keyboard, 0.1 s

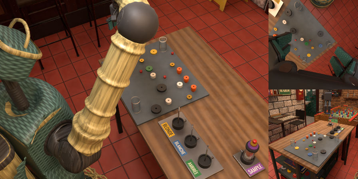R -118 899 1133, 0 100 0, -80 0 60, 112. Base. Camera 2124, -6 76 65, 100 7 0

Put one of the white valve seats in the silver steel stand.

> d5 f2 s3 x39
